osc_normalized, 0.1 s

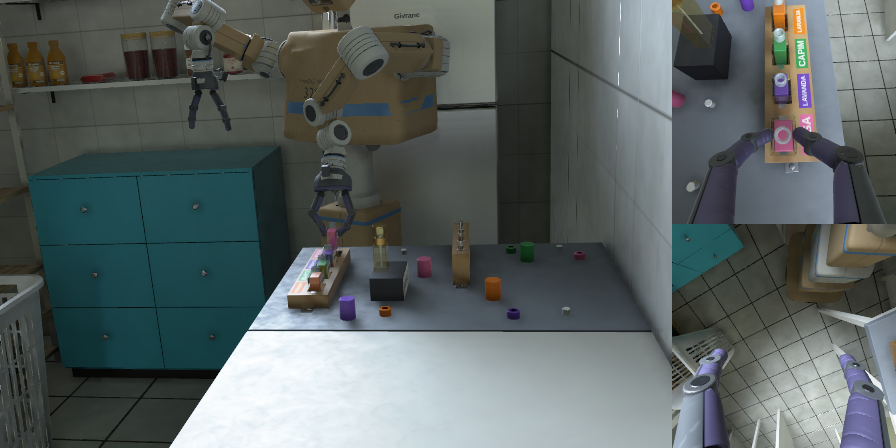R 308 -270 307, 0 0 -100, 0 100 0, 126, tips 0 -74 146, 0 74 147. L 398 219 87, 43 24 -87, 49 -87 0, 21, tips 0 18 145, 0 -19 146. Base. Camera 1704 1317 581, -74 -61 -27, -62 78 -7

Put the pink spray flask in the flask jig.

[0.000, 0.000, 0.000, 0.000, 0.000, 0.000, -1.00, 0.000, 0.000, 0.000, 0.000, 0.000, 0.000, -0.002, 0.000, -0.003, 0.005, 0.004, 0.000, 0.90, 0.000, 0.000, 0.000, 0.000, 0.000, 0.000, 0.000, 0.000, 0.000]
